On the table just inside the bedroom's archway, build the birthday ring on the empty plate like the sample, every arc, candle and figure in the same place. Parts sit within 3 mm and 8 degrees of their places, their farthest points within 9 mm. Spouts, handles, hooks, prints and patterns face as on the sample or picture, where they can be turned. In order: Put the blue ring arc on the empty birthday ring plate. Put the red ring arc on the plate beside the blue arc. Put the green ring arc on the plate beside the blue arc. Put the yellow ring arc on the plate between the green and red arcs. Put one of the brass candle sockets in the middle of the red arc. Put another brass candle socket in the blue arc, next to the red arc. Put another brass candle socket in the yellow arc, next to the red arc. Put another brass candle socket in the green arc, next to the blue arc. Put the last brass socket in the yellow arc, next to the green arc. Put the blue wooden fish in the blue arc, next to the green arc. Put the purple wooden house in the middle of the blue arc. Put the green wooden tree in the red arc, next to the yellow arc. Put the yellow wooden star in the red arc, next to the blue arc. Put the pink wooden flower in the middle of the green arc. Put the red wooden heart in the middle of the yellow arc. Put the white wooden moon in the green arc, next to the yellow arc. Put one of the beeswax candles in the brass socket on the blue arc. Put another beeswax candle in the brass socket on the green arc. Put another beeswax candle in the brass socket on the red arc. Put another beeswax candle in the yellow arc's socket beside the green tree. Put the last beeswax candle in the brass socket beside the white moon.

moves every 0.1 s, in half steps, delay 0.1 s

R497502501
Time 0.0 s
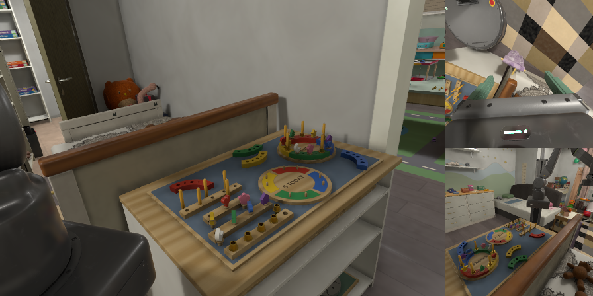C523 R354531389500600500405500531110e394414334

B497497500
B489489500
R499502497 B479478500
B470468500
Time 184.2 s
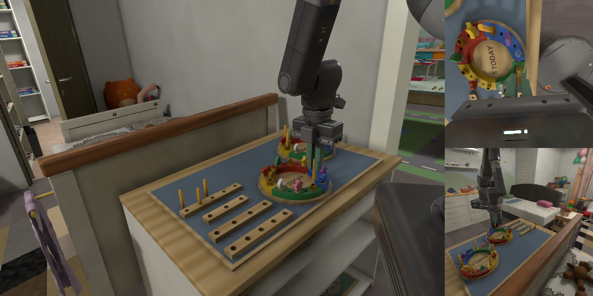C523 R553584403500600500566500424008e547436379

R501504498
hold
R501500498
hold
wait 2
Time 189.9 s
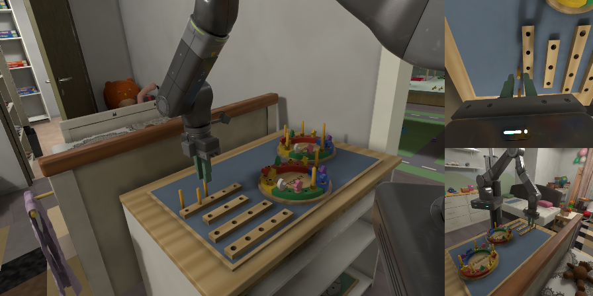C523 R480592412500600500566500425020e509457368

R503530499
R503520499
R501510498
hold
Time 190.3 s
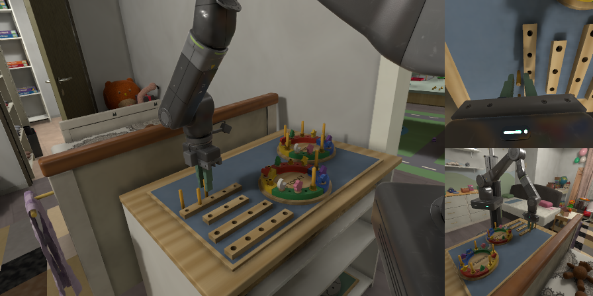C523 R480597412500600500566500424020e507461369

hold
R503498499500500500480
hold
hold
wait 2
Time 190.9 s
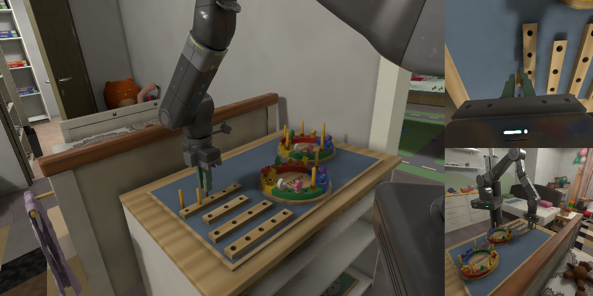C523 R480597412500600500566500424008e507461369

hold
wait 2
R500480500
R502462501
R512448503
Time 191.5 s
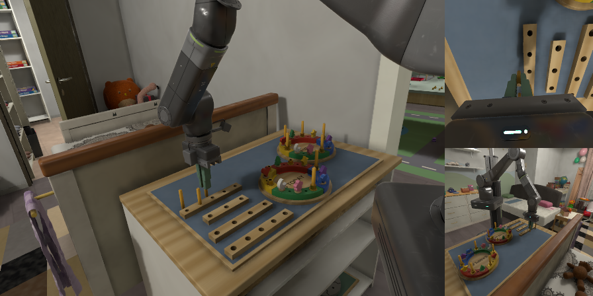C523 R480593412500600500566500424008e508458368

R526444510
R551452522
R574466531
R584478537
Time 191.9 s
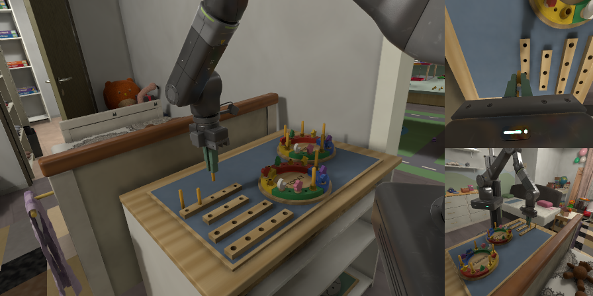C523 R488584416500600500566500424008e514451368

R588482539
R590486538
R589486537500500500500
R589486537
